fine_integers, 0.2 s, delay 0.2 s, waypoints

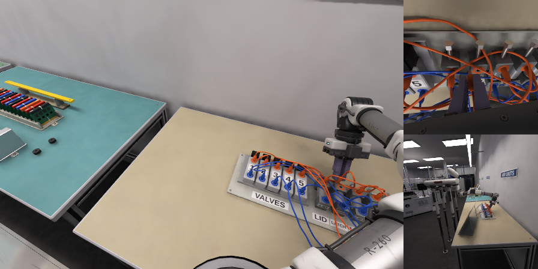R 735 -250 83, -51 -14 -85, 27 -96 0, 10. Base. Camera 246 33 592, 67 29 -69, 39 -92 0
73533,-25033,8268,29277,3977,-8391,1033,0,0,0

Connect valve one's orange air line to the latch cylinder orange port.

73164,-26714,8268,29212,3943,-8386,14,10,-8,3
